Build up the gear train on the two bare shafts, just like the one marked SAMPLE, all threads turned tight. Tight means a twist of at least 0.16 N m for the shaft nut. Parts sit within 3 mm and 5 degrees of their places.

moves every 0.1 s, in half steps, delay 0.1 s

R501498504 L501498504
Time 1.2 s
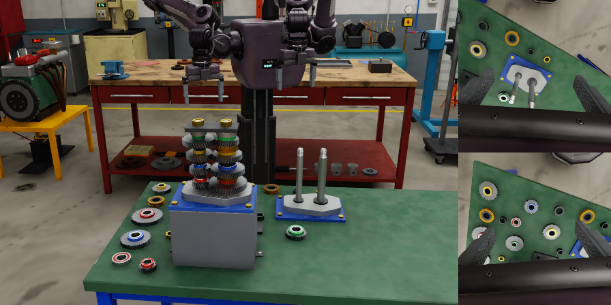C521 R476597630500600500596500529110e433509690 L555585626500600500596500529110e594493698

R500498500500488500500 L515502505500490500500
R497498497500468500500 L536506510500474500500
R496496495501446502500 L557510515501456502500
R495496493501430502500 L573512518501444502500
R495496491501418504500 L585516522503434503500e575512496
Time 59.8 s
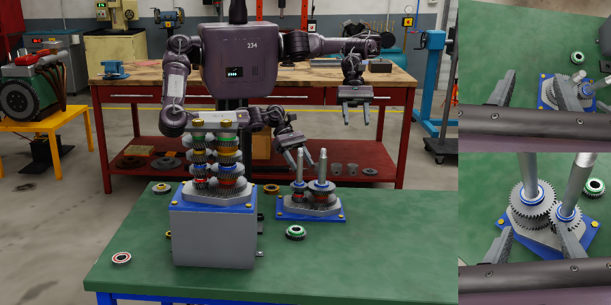C521 R554646597543565438418500443059e442607613 L592606583493568427400500509052e638557697

R386514511505476504500e356500553 L389514459e492428366
R385518506505480504500e364482556 L387516466
R387520503503482503500e374458551 L387518471
R386522500503482503500 L387528477
R387524503503484503500 L388534480
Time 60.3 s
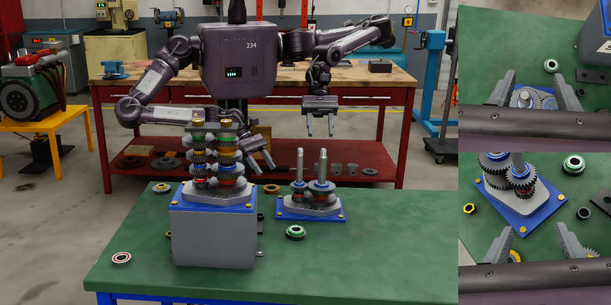C521 R523651598552569450431500427059e405598627 L562612573493568427400500509052e629541659

R387524503503486503500 L389542484
R387524507503488503530 L393552490
R388524511503488503500 L405566494e412524401
R389524514501488503500 L417580496e415538417
R391522521501488503500 L431592497e427554436
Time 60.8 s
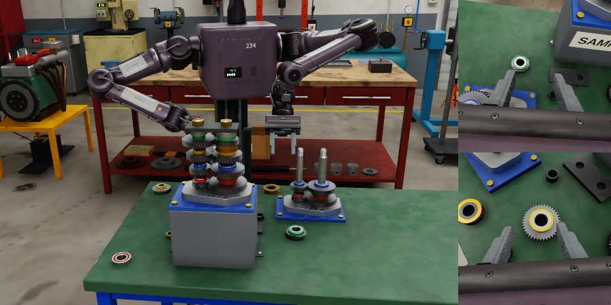C521 R491658600556572459441500419059e384575643 L534629569493568427400500509052e606545629

R393522528501488503500 L446602496e435560450
R394520535501490503500 L460608492
R394518541501490503500 L468606489
R397514546501490503500 L477590488
R399510553501490503500 L482570490
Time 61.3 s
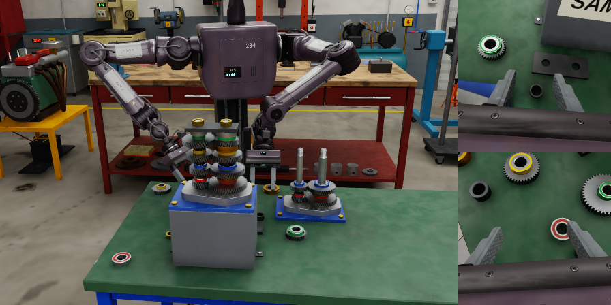C521 R461663610558574466450500414089e378554658 L522657566494568427400500509052e590561619

R399502553501492503500 L493538495
R402496550501492503500 L503510499
R416490538501492503500
R433488523502494501500e507466524
R463492510
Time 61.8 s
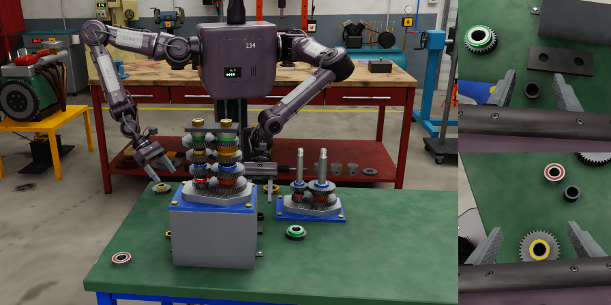C521 R436662621559575471456500410089e380538666 L520662565493568427400500509052e587564619

hold
hold
hold
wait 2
L503498503
R504498501
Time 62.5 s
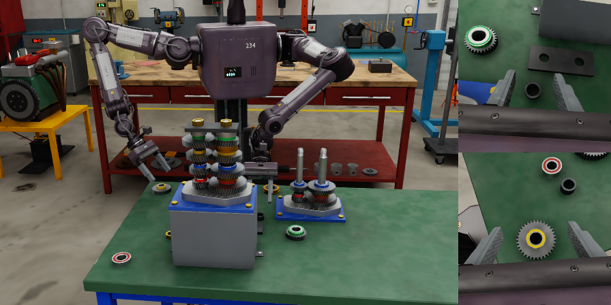C521 R435662621559575471456500410089e380538666 L521662565493568427400500509052e588564619

hold
hold
hold
L501526503
L499554502
L499556502
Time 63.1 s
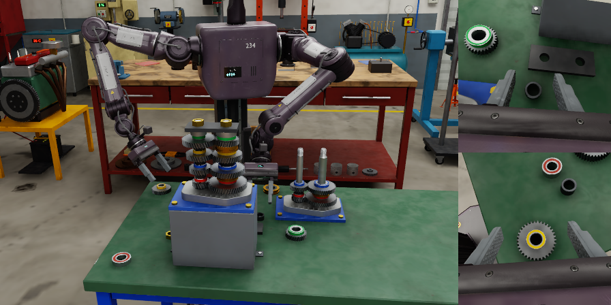C521 R435662621559575471456500410089e380538666 L521666565493568427400500509052e585567618

L499544502500500500460e490536503
L501528503500500500460e501528504
L503514503500500500460
hold
hold
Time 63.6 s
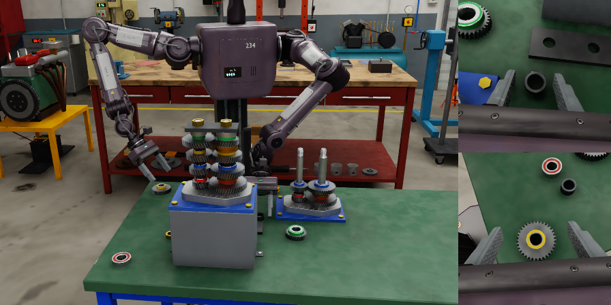C521 R435662621559575471456500410089e380538666 L521675565494568427400500509047e584572619

L499498502500500500460
hold
hold
L503494503
L502468505500504500500
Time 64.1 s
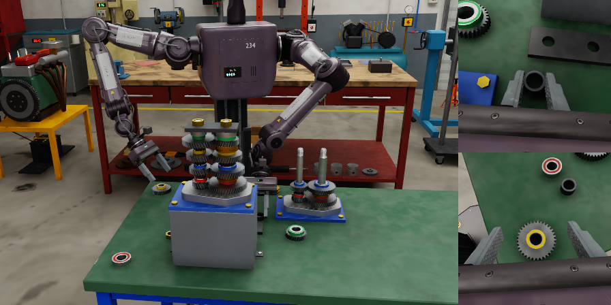C521 R435662621559575471456500410089e380538666 L520675565494568427400500509028e584572619

L502438507500508500500
L505410510500510500500
L505390515499512502500
L511384517500514500500
L519386517500514500500e553424529
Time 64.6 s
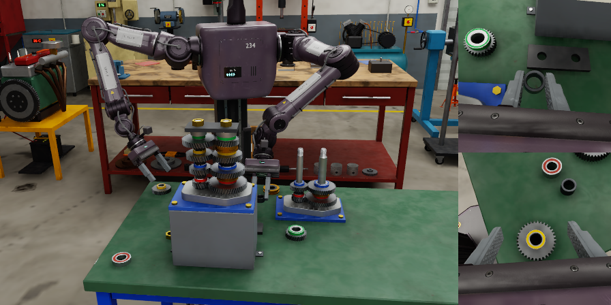C521 R435662621559575471456500410089e380538666 L521653568487568428402500518028e596556622

L528388518500516500500e557420541
R501498503 L537392521500516500500e567424557
L555400524500516500500e575436575
L570410525500514500500
L584428527500512500500
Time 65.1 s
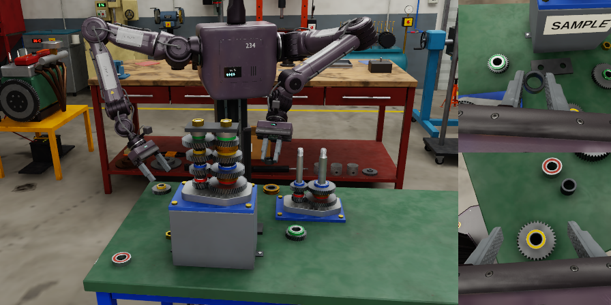C521 R435662621559575471456500410089e380538666 L532624573476568431405500532028e616537641

L594448529500512500500
L585476524500510500500e575534613
L569500520500506500500e552554586
L538506511e529538550
L514502503e507512515
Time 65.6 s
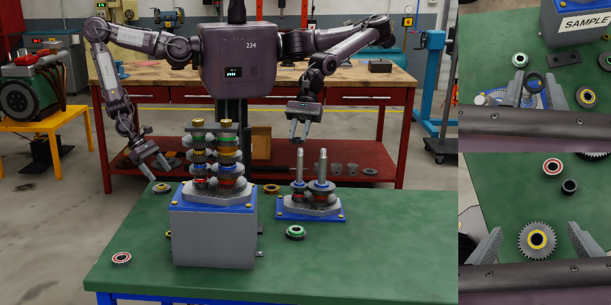C521 R436662621559575471456500410089e380538666 L553616579471568433408500540028e633545667

hold
hold
L499510502
R503502503 L499524502e500516489
R501528503 L499530502e501528490
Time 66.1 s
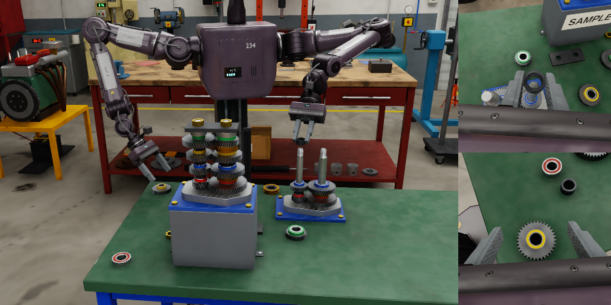C521 R435662621559575471456500410089e380538666 L553618579471568433408500540028e633546666

R499552502 L499534502
R501556503 L500550500
R499546502499500502460 L501568503
R499530502499500502460 L501584503e497550484
R501514503500500500460e499514497 L501590503e495558483
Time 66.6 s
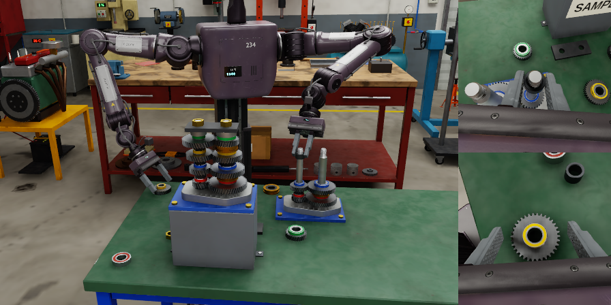C521 R435674621559575471456500410089e378549660 L553633579471568433408500540028e633556662

R501504503500500500500e499504496 L501576503
R502500501500500500460e499500496 L501554503
R501500503500500500460e499502502 L499532502
R499500502500500500490e500500500 L499516502500500500514
R499500502500500500490e501504498 L501504503
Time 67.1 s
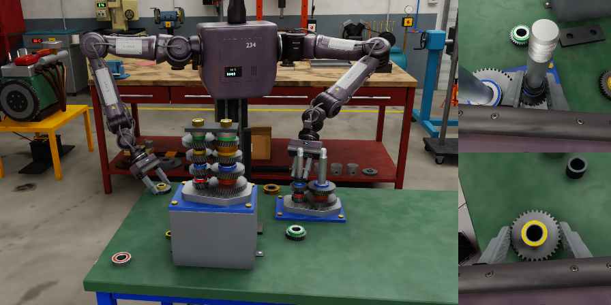C521 R435675621559575471456500410066e378550660 L553649579471568433408500540028e631562659

R499500502500500500490
hold
hold
hold
R504498499 L501496504
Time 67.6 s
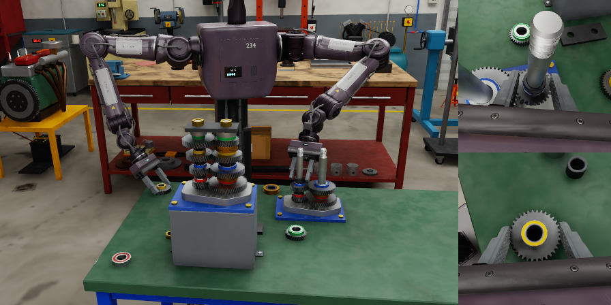C521 R435675621559575471456500410066e378550660 L553649579471568433408500540042e631562659

R522486491500498500500 L505486517500506500500e512504527
R548470477500496500500 L512476532500514500500e522504557
R573456466498494499500 L515470548499524502500
R590446460498492499500 L511470559499534502520
R597446458500492500500 L496480558500540500500
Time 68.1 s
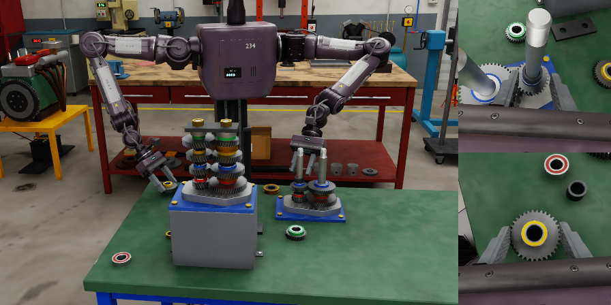C521 R447669615560575473460500409066e378550660 L555644587462568438415500552042e636561674

R596448457500494500500 L480494552500540500500
R594448457498494499500 L462504548500540500500
R594444457499492497500 L447510549500538500500
R594442461499492497500 L437516548500534500500
R593440465498492499500 L432520542500526500500
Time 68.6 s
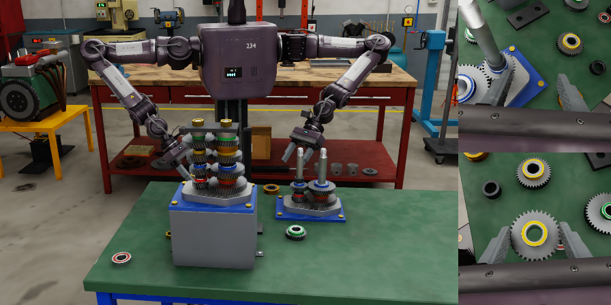C521 R474655603562575478466500406066e379561652 L546644600442568456440500580062e636562674

R592436469500492500500 L432522537500518500500
R591432471500492500500 L430524535500514500500
R590428474498492499500e542542422 L430526530500510500500
R589428476498492499500 L431528527500506500500e476536447
R590428479501494498500 L432530525e471544450
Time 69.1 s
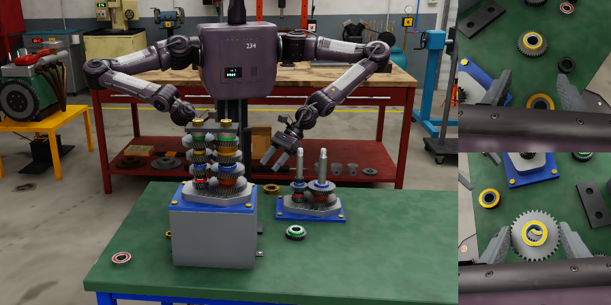C521 R499637594563575482474499404066e388574633 L526651609436569465452500588062e631568659

R591430481501496498500 L432530525499502502500e464540445
R594432480498496499500 L431530522
R597440479498496499500 L433530521
R602448476500496500500 L443524516
R604456475500496500500 L457518513
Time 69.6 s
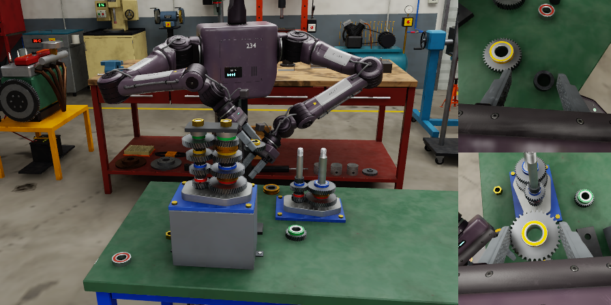C521 R525620587564575485478500402066e412578609 L507660615435568466454500589062e620580646

R608468477 L478510509
R607482478499498497500
R591496483
R568506488498498499500
R534504493
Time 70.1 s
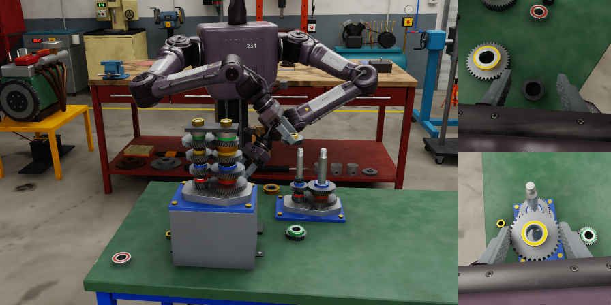C521 R553615581564575487480500402066e437577598 L503662616435568466453500589062e618582644

R507500498
hold
hold
hold
hold
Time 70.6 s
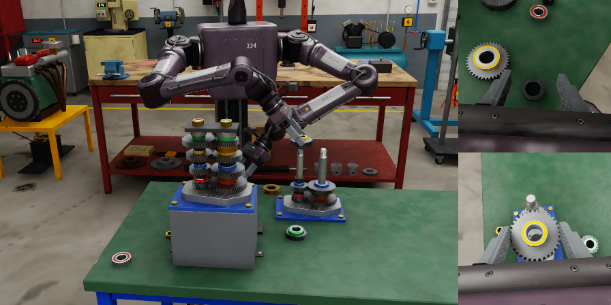C521 R556616580564575487481499402066e439577597 L503662616435568466454500589062e618582644

R496496501 L497500501
hold
R495496502 L497500501
hold
hold
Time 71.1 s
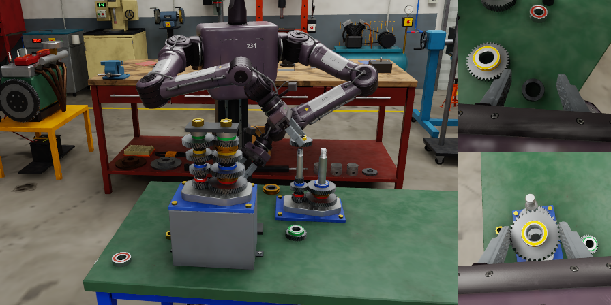C521 R555616580564575487481499402066e438577597 L503662616435568466454500589062e618582644

hold
R497510501
R497522501 L499504502
R497528501 L497526501
R497530501 L497550503
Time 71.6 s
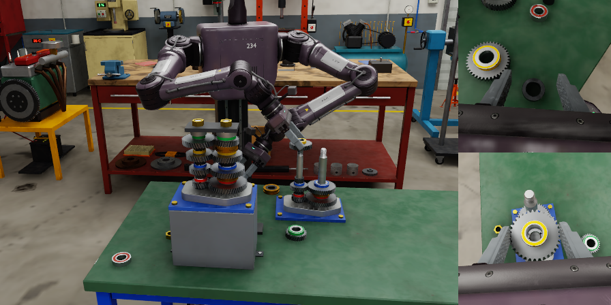C521 R555620580564575487481499402066e438579598 L503665616435568466454500589062e617584644

R497544503 L497552503
R499556504 L499542504500500500460
R499568504 L499528502500500500460
R497574501500500500500 L499514502500500500460
R497562501
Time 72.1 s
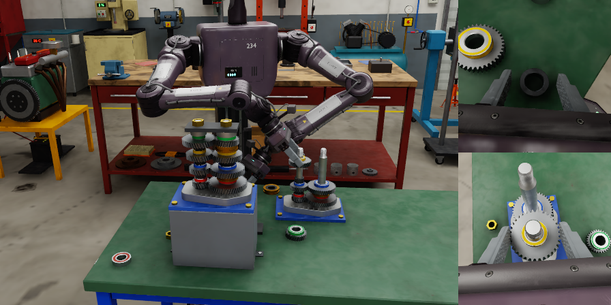C521 R555638580564576487481500402066e437587601 L503675616435568466454500589053e614589644

R499542502 L499500502500500500460
R499524502 L499500502500500500460
R499514502500500500513
hold
hold
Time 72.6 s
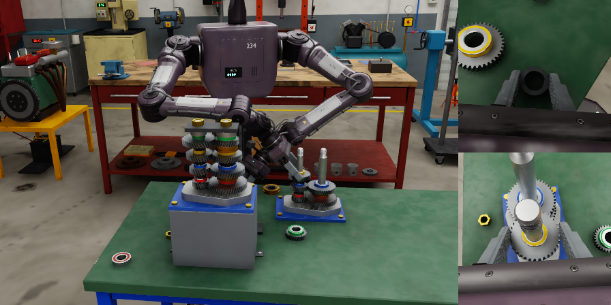C521 R555645580564576487481500402066e437590602 L503675616435568466454500589039e614589644

hold
hold
hold
R495496502 L499496502
R479476499 L507480498
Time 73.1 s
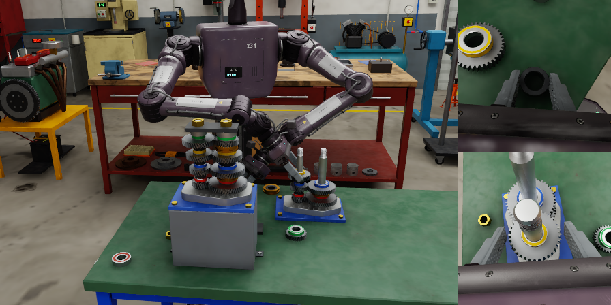C521 R555645580564576487481500402079e436590603 L503675616435568466454500589039e614589644

R460452492 L516458491
R433442481 L527442484e530452506
R411446471 L534432480e534442512
R396460470 L540430478
R387478477 L540430476
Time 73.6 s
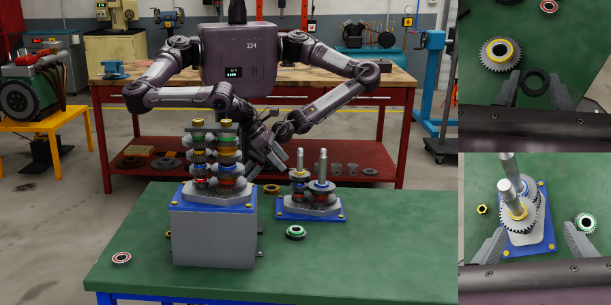C521 R536632574564575487481499402079e420582605 L511660611435568466454500589039e623577648

R383498489 L543432475
R384510499500498500473 L545434475
R386522511 L545434475
R388528518 L547434476498498499500
R391534527 L548434477
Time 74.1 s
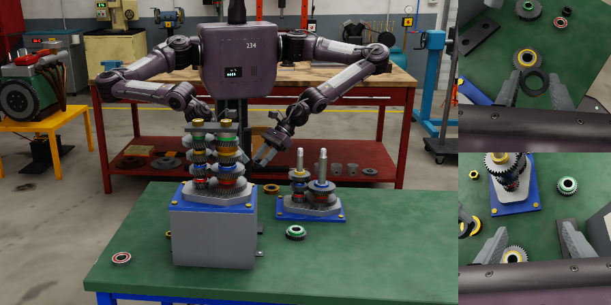C521 R507635573564576487481499402068e400578618 L522643605435568466453500588039e630566656

R393538532 L550436477
R396542536 L553438476
R398544538 L555440475
R401546541500498500500 L558444474e510474537
R403550542 L561448473500498500500
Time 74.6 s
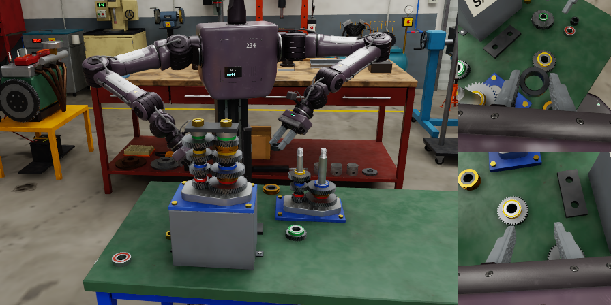C521 R475648583564576488482499402052e382567643 L539625597435568465453501588039e636556672

R403554540 L564454469
R407554541 L565460466
R423546539 L568468463
R443536531 L570476459
R471520517 L570488457500498500500
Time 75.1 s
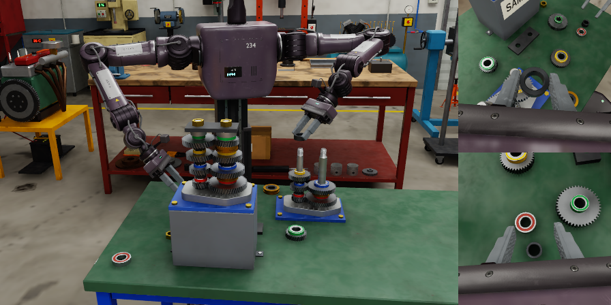C521 R453660593565575488482499402052e379559652 L555615588436568465452500588039e637554678

R492506506 L567498456
L556508462
R501498503 L542510470
L522506485
hold
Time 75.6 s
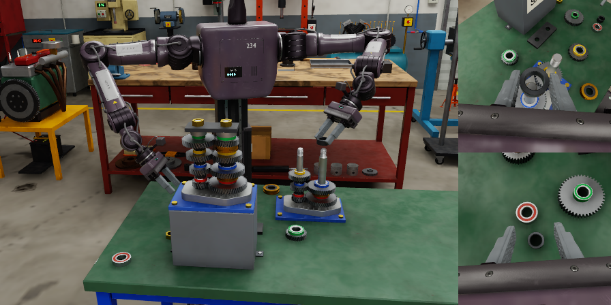C521 R451662594564576488482500402052e379558654 L570616577436568464451500587039e636554675

hold
hold
L501498503
hold
R502500501
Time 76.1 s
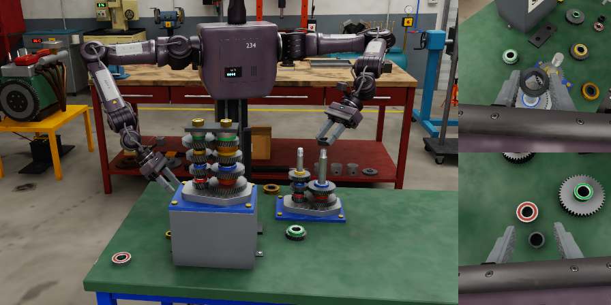C521 R451662594564576488482500402052e379558654 L570616577436568464451500587039e636554675

hold
hold
hold
L499512502
L499524502
L499530502
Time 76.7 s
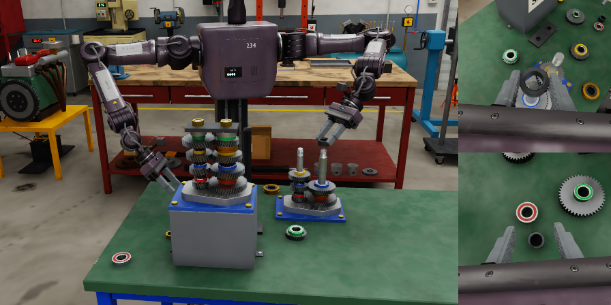C521 R451662594564576488482499402052e379559653 L570618577436568464451500587039e636555674

L499534502e500502489
L501550503e495502483
L501566503e497510480
L501584503e495520473
L499592502e492528469
